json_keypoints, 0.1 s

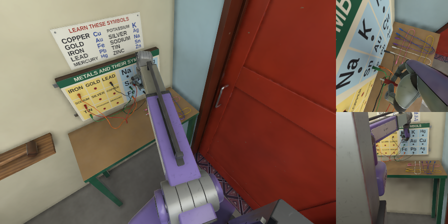R 702 -242 268, 50 62 -60, -15 -62 -77, 0, tips 19 36 104, 20 58 104, 7 32 72, -8 29 65, -17 31 58. Base. Camera 13 115 855, 48 -46 -74, -69 -72 0
{"arm": {"points": [642.2, -316.9, 340.8, 703.5, -235.9, 276.1, 700.6, -248.4, 260.8], "thumb": [18.8, 36.3, 104.4], "index": [19.6, 57.6, 103.7], "middle": [7.0, 32.2, 72.1], "ring": [-7.9, 29.4, 65.2], "little": [-16.9, 31.0, 57.8]}, "base": [0.0, 0.0, 0.000]}

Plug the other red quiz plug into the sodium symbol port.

{"arm": {"points": [668.3, -326.1, 344.8, 730.1, -245.4, 280.3, 727.1, -258.0, 264.8], "thumb": [19.8, 42.3, 101.4], "index": [20.6, 51.6, 100.7], "middle": [7.0, 32.2, 71.1], "ring": [-8.2, 29.7, 63.8], "little": [-16.7, 31.2, 58.3]}, "base": [0.1, 0.0, 0.000]}
